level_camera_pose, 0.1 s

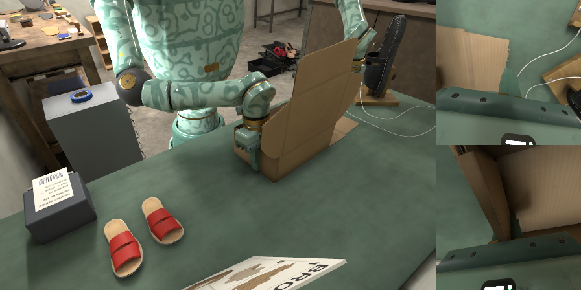R 89 481 506, 7 99 -11, 80 1 60, 9. L 406 451 784, -1 100 0, 85 0 52, 0. Base. Camera 502, -3 63 78, 100 5 0
R522620377507599489580501560009 L602613446499600500585500552000 B500500500

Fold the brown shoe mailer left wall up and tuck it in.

R522622376506599488580502561007 L603621447499600500580500559000
